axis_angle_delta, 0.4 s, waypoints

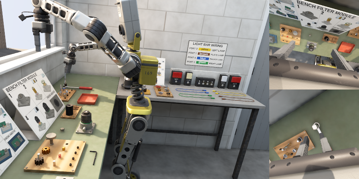R 571 -370 163, 25 -7 -97, -27 -96 0, 32. L 486 296 449, 0 0 -100, 0 -100 0, 110. Base. Camera 68 1300 605, -5 -95 -32, -100 2 9

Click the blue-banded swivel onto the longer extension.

right position: 0.2 7.8 -5.8; gripper: 3.6
left position: 0.1 0.0 0.0
base: 0.0 0.0 0.0
